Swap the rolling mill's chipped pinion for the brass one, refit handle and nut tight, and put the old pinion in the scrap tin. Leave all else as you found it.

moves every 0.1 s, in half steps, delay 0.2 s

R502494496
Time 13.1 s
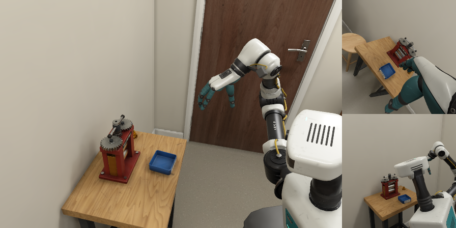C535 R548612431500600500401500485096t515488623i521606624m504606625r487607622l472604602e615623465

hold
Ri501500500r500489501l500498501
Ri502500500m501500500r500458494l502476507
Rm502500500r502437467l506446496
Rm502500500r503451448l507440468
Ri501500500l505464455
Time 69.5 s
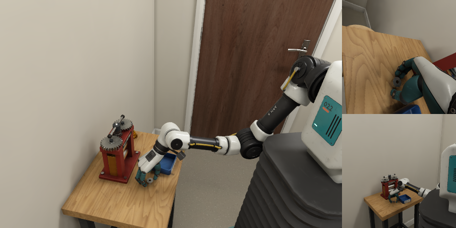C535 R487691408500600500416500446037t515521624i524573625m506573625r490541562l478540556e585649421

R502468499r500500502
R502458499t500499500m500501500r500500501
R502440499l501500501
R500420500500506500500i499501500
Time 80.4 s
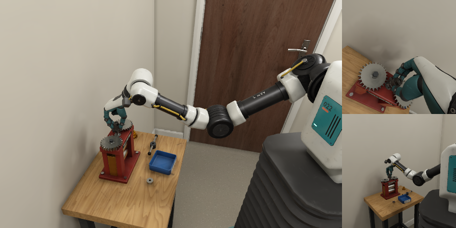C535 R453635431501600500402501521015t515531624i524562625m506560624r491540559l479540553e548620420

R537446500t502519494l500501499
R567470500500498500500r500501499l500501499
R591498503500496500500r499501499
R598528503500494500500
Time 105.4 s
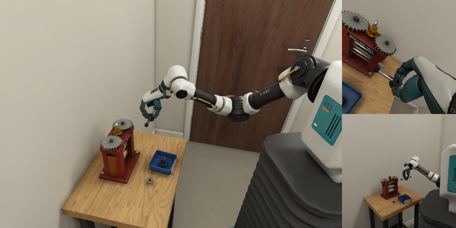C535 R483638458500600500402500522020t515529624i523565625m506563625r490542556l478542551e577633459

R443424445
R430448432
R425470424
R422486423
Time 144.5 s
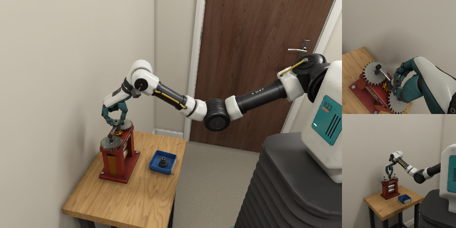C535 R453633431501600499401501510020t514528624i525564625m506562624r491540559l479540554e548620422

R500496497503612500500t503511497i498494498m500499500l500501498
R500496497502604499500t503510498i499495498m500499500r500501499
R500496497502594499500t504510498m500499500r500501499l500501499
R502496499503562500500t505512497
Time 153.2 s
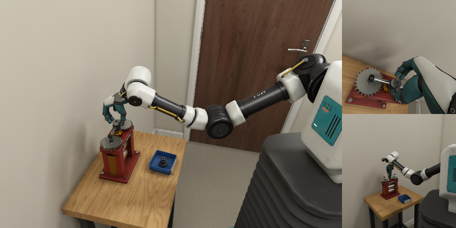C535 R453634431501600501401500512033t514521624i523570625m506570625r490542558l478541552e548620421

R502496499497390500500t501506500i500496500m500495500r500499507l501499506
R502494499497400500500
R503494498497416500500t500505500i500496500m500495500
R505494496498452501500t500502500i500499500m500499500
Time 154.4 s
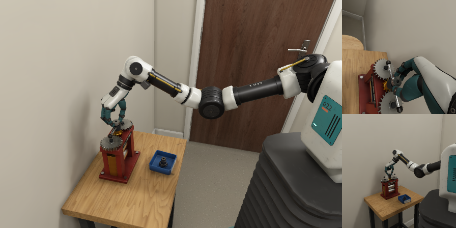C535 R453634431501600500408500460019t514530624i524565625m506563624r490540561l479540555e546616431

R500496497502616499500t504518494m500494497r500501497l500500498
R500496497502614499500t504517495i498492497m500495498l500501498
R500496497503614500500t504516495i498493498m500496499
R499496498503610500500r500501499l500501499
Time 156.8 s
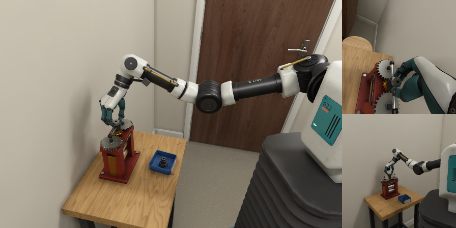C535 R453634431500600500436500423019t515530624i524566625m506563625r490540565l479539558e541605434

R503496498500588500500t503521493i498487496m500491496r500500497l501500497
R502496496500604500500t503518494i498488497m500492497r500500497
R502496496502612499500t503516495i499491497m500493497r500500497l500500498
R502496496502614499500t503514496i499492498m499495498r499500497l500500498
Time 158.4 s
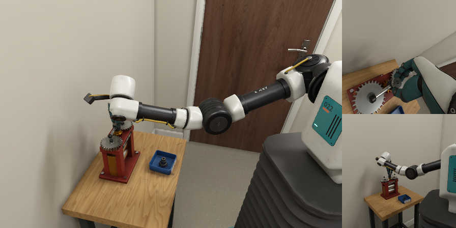C535 R453634431500600500461500592021t513527624i524564625m506562625r490543556l478541551e541607407

hold
hold
Rt503508498i499497499m500499499
R498496501499492498500t500501500i500499500m500499500
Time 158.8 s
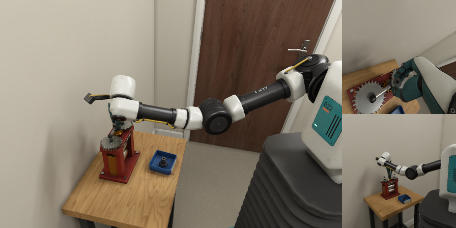C535 R454634431500600500461500592021t514527624i524564625m506562625r490543556l478541551e541607407

R498496501499460498500t500498500i500502500m500502500
R500496500499426498500t500497500i500504500m500504500
R502496499500402500500t501495500i500507500m500508500r500499501l500499501
R503496500500392500500r500497503l501497503
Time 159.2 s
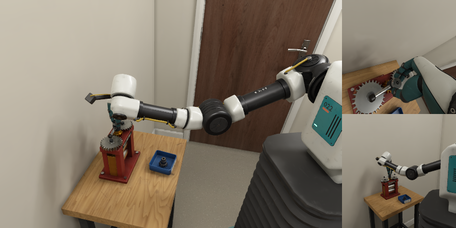C535 R453634431500600499438501579026t514524625i524566625m506564625r490543556l478541551e544613409

R504496499500388500500t501498500r500498506l500498505
R503496498500386500500t501501500m501502501r500500505
R502496496500384500500r500500503l500500502
R503496498498386501500t500503500i500499500m501499500r500500505l501500504
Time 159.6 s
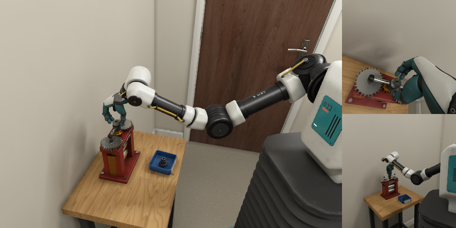C535 R453634431501600500402501522035t515521625i524571625m506571625r490540561l478539555e548620422

R502494499497392500500t500506500i500490500m500489500
R502494499497398500500t500506500i500492500
R503494498497414500500t500505500i500494500m500494500
R506496498497452500500t500502500i500499500
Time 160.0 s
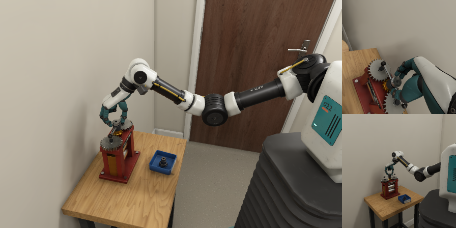C535 R453634431501600501416501445025t515525625i524566626m507565626r490540566l479539559e544611433

Rt501510497i499492498m500495498r500500499
R506496498500498500500t502524492i498486495m499489495r500500497l500500498
R504496499t503531487i497481493m499484492l501500497
Rt503528489i497482494m499485493r500500497
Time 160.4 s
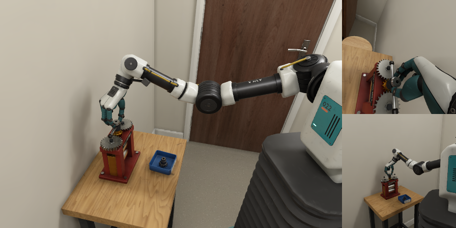C535 R453634431500600500437500423020t515529624i524565626m506562626r490541565l479539559e541605434

Ri497483494r500500497l501501497
Rt503526490i497484494m500487494r500500497
R504494499500508500500t502524491r500500497l500500498
R503494498500520500500t502522492i498485495m500488495r500500497l500500498
R504494499500538500500i498486495m499489495l500500498
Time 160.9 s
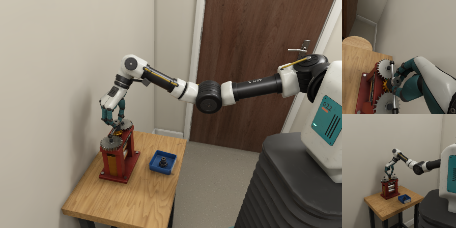C535 R453634431500600500436500423019t515529624i524565626m506562625r490540561l479540555e541606434

R504494499500556500500t503522493i498487496r500501497l500501498
R503494498502564499500t503521493
R503494498502568499500l500501499
R503494498501568502500r499501499l500501499
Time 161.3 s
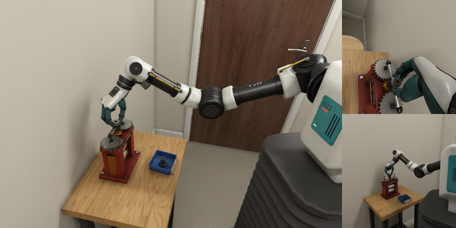C535 R453634431500600500416500446019t514529624i525564626m506562625r490541557l479540552e545614432

R503494498501566502500t506520494m500490496
R503494498500566500500
R503494498500568500500t510520494r500501499
R503494498502568499500
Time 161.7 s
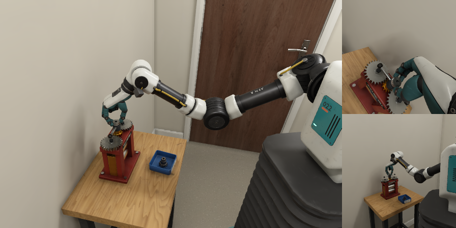C535 R453634431500600499400500497017t509530623i525563625m506561625r490542556l478541551e548620425

R502494496502568499500t512518494i497489496m499492496
R502494496503556500500t513517495r500501500
R502494493501538502500t514517495m500495498
R501494492500526500500t515518494
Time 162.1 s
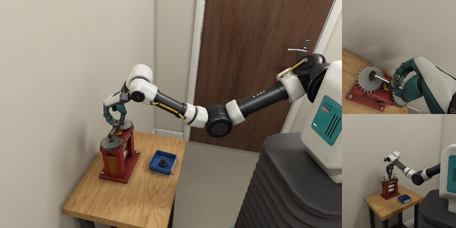C535 R453634432500600500409500542014t509531623i524563625m506557623r490543556l478541551e548620416

R500494490499522498500
R500494490500522500500
R502496496500498500500t516517495i497488496m499497499
hold
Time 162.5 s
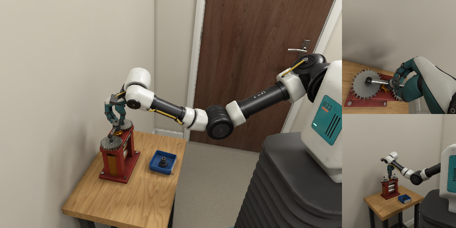C535 R454634432500600500417500556013t508532623i524563625m506557623r490543556l478541551e547618413

Rt515515495m500498499
hold
hold
R500496497500500500500
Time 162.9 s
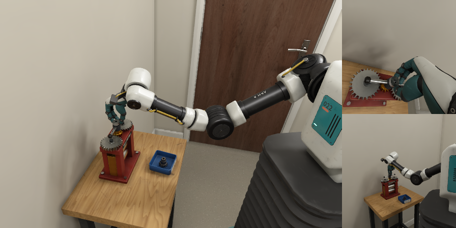C535 R454634433500600501416500554011t511532623i523563625m506554622r490543556l478541551e547619414

hold
R501496494
hold
Rt511514496i498489497
Rt506507499i499495499
R497496490497498500500t500499500i500501500
R496496488496496501500t500498500i500502500m500503500
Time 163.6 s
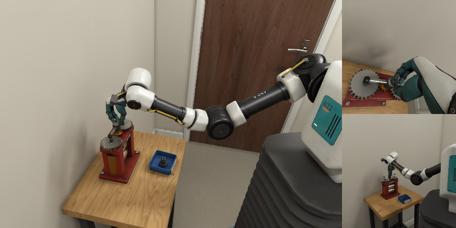C535 R454634433500600501416499554011t513532623i523563625m506554622r490543556l478541551e548619414

R497496490497496500500t501496500i500504500m500505501
R500496493499492498500t504492500i500508500m500514502r500498502l500499501
R501496492499488498500t506492501i501506500m500517503r500497504l500499503
R501496494500480500500t505494501m500514502r500497504l501497504
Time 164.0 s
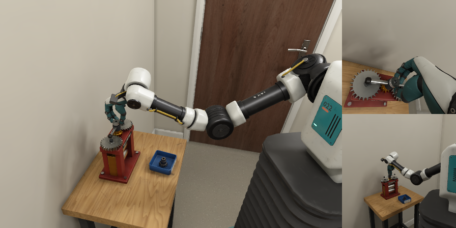C535 R453634432500600500415500553020t510527624i523566625m506558622r490543556l478541551e547619414

R502496496500472500500t502499501m500505501r500499506l501499505
R502496496500468500500m500500501
R502496496500466500500t499504500i500498500m500500501r500500504l500500504
R502496496500476500500t499507500i500495500m500489500r500500503
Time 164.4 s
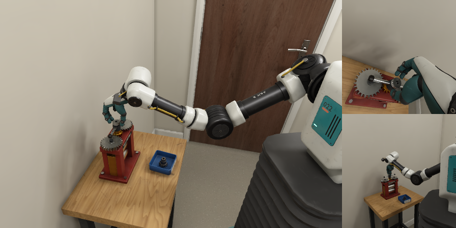C535 R453634431500600500407500536036t516521625i524571625m506572625r490540563l479539557e548620417

Ri500495500
Rt500505500i500494500m500494500
Rt500500499i500494500m500497500
Rt501507498i499497499m500496498
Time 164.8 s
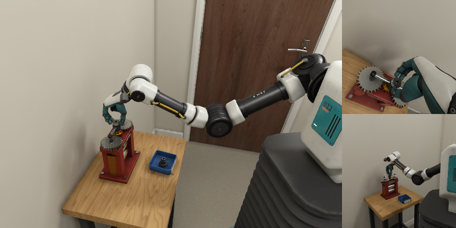C535 R453634431500600500403500526023t515526625i524566626m506564626r490540566l478539559e548620419

Rt502520494i498492497m500490496r500501498l501501498
Rt503528490i498489495m500487494r500500497
Rt503528490i498488496r500500497l501500497
Rm499487494r500500497l500500498
R502496499500504500500r500500497l500500498
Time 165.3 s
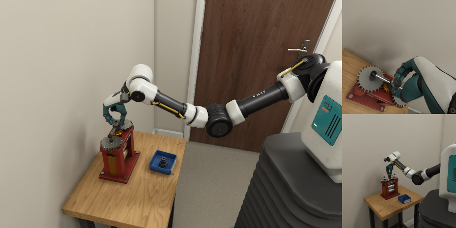C535 R453634431500600500403500526019t514529624i524564625m507562625r490540563l479540557e548620419

R502496499500512500500r500500497l500500498
R502496499501520502500t503526491m500488495r500500497l500501498
R502496499501526502500t503525492i499489497l500501498
R502496499501528502500t503524492r500501497l500501498
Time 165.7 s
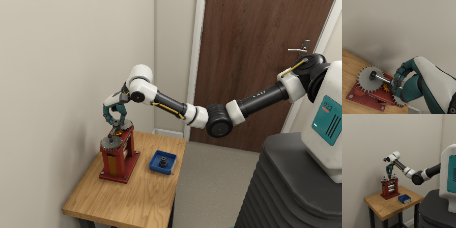C535 R453634431500600500405500531019t514529624i523564625m506562625r490540560l479540554e548620417

R502496499500528500500t503527490i498488496m499487494l500501498
R502496499500528500500t504529490m499486494
R502496499502530499500t504530489i498487496r499501499l500501499
R502496499502530499500t505529489i498488496
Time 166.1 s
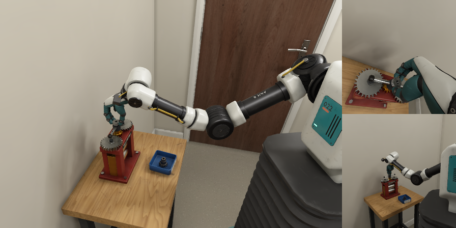C535 R453634431500600500413500549019t514528624i524563625m507562625r490541557l478541552e547619414

R502496499500528500500t504528490m499487494r500501499
R502496499501526502500t504527490i498489496r500502499
R502496499501520502500t504526491
R502496499500514500500i498490496m499488494
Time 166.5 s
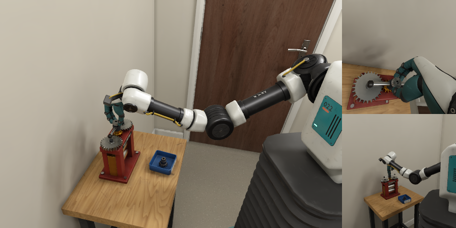C535 R453634431500600500426500568019t514528624i524563625m507562625r490542556l478542551e546616411

R502496499500510500500i498490497m499488495
R502496499500510500500t505525491
R502496499500510500500
R502496499500512500500
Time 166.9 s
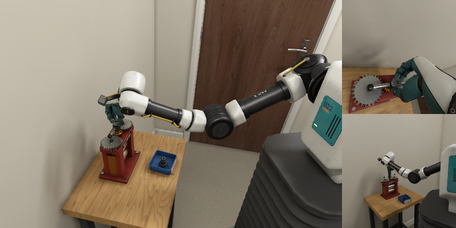C535 R453634431500600500432500573019t514528624i524563625m506562625r490543556l478542551e545615410

R502496499500518500500
R502496499500524500500
R500496500501528502500
R500496500501526502500
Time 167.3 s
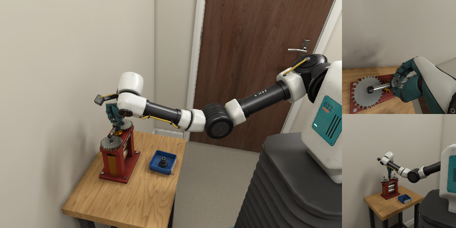C535 R453634431500600500443500582019t515528624i524563625m506562625r490543556l478542551e544612409

R502496499500516500500
hold
R502496499500502500500
hold
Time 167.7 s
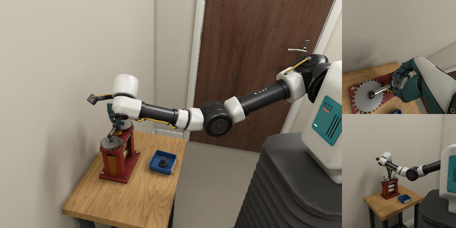C535 R453634431500600500453500588019t512528624i524563625m506562625r490543556l478542551e542609407

Rt507524493i498491497m499488495
Rt504512498i499496499m500494498
Rt500499500i500501500m501500500
R503496500500498500500t500498500i500502500m500502500
Rt500497500i500504500m500504500
R502496499500476500500t502495499i500507500m499509499r500498502l500499502
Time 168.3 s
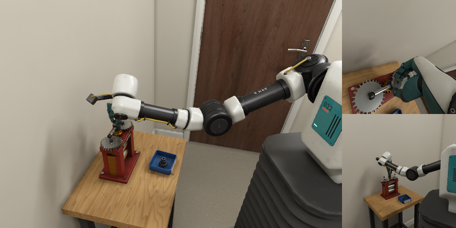C535 R453634431500600500453500588022t512526624i524564625m507563626r490543556l478542551e542609408

R503496498500442500500t503495500m500507500r500499504
R504498499500418500500t502498500r500497504l501498505
R504496499500412500500t501501500r500499506l500499504
R502496499500412500500r500500504l500500503
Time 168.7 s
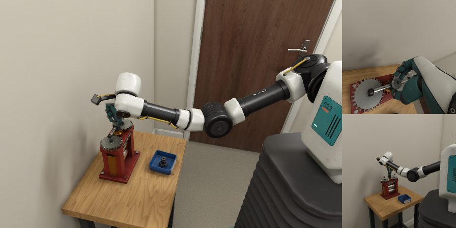C535 R453634431500600500425500566035t514521624i524571625m506571625r490541559l478541554e546616411

R502496499500412500500t501502500i499499500m500498500r500500504l501499504
R502496499500410500500t501508500i499492500m500492500r500500503
R503496498500410500500t501510498i499495499m500495498r500500501l501499501
R503496498500434500500t500504500i500496500m500495500r500500501l500500501
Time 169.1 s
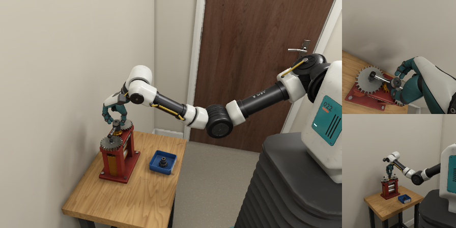C535 R453634431500600501400500508029t515524624i524568625m506568626r490540565l479539559e548620422

R502494499498470501500m500498500
Rt500516496i499490498m500492498r500500499l500500499
Rt502531488i498484494m499486493r500500497l501500497
Rt504536484i498482493m499484492
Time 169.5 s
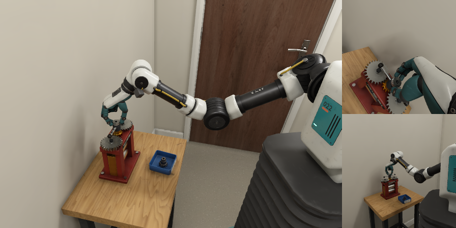C535 R453634431500600500402500478023t516527624i524565625m506564625r490540566l479539560e548619428

Rr500500497l501501497
Rt504536484i497482494m499484493r500500497
R502496499500502500500l500500498
R502496499500510500500t503534485m500485494r500500497l500500498
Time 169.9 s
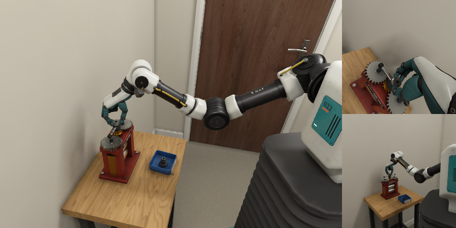C535 R453634431500600500402500479018t516529624i525563625m506562624r490540562l479540556e548619428

R502496499500520500500t503532486i497483494m501487494l500500498
R502496499500530500500t503529488i497485494m500488494r500501497l500501498
R502496499500536500500t503527490i497487495m499489495l500501498
R502496499500540500500t504525491i497488496
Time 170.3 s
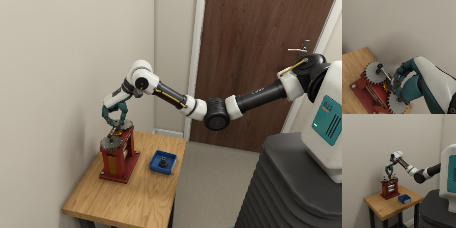C535 R453634431500600500400500491019t514529624i524563625m506562625r490541558l479540553e548620426

R500496500500540500500t506524491r500501499l500501499
R501496502500540500500m500489496l500501499
R503496500500538500500i498489497m500490496r499501499
R503496500502528499500t508526491i498488496m500489495r499501499
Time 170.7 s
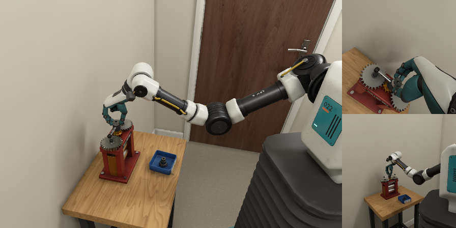C535 R453634431500600499401500515019t512528624i524563625m506562625r490542557l478541552e548621421

R502496499502520499500t509527491m500488495
R502496499500516500500
R502496499500514500500
R500496497500514500500t510526491m499490496
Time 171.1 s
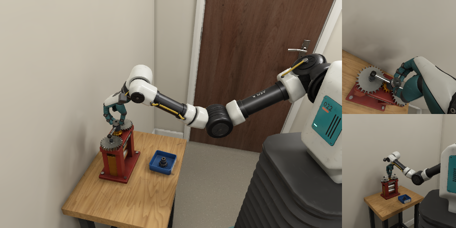C535 R453634431500600499406500534018t511529624i524563625m506561624r490543556l478542551e548620418

R500496497501514502500
R500496497501512502500t511524492m499492497
R500496497500512500500
R500496497500514500500t512524492
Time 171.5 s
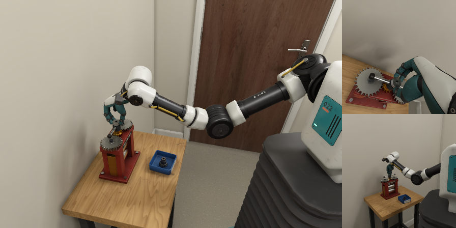C535 R453634431500600500409500542018t511529624i524563625m506561624r490543556l478542551e548620416

R500496497500514500500t513523492i497489496
R500496497500514500500m500493497
R500496497500514500500
R500496497500514500500t513524492i498488496
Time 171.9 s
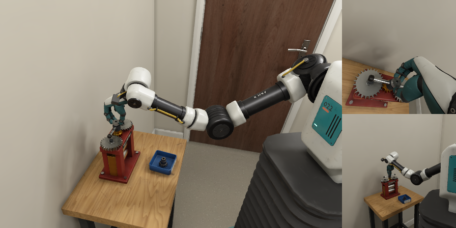C535 R453634431500600500413500550018t511529624i524563625m505561624r490543556l478542551e547619414

R500496497500514500500
R502496499500498500500t514525491
hold
hold
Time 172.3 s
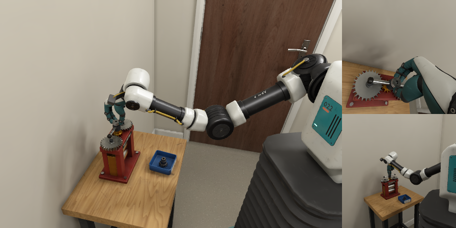C535 R453634431500600500417500555018t511529624i524563625m506561624r490543556l478542551e547618414

hold
hold
R502496499500500500500t514525491i497487495
hold
hold
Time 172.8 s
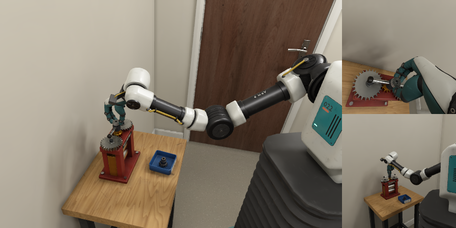C535 R453634431500600500415500553018t513529624i523564625m506560624r490543556l478542551e547619414

hold
Rt512521493i499488496m500496498
R499496496500500500500t505509498i499495499m500498499
Rt500499500i500501500m500501500
R501494494500498500500t500497500i499503500m500503500
R502480496t501496500i500505500m500505500
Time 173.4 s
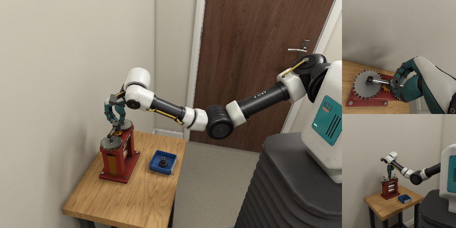C535 R453634431500600500415500553019t513528624i523564625m506560624r490543556l478542551e547618414

R504462495t502488500i500514500m500517501r500500503l501498502
R509440496501492502500t502487500m500516501r500499504l501497503
R518426494500482500500t502492500r501497504l500498505
R543428491500474500500m501504500r500499505
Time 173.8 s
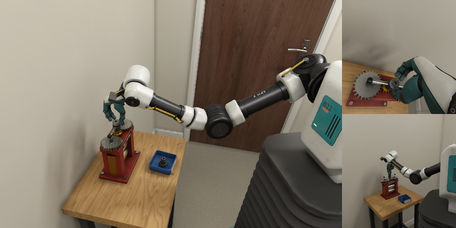C535 R453629431500600500414500552040t514519624i523574625m506572625r490542558l479540552e546616414

R565442484500470500500r500499505l500500503
R579462482500470500500i501500500r500500504
R579474482500472500500t500501500l501500502
R565482484499478498500r500500501
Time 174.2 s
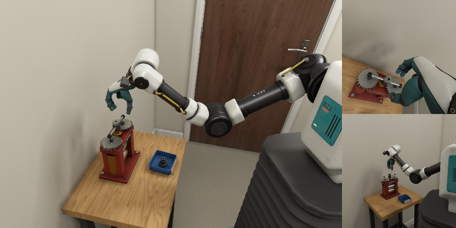C535 R463616429499600500406499535051t515514624i523579625m506579625r490540564l478539557e548620416

R548488487499484498500r500500501l501500502
R526494491
R511496495l500500501
hold
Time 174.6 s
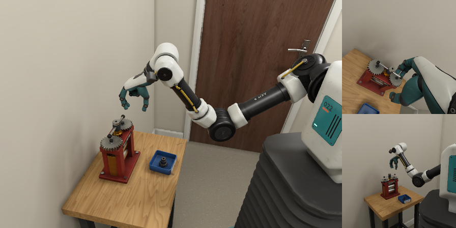C535 R475613427499600500402499521050t515514624i524579625m507579625r490540566l479539559e551624417

hold
hold
hold
hold
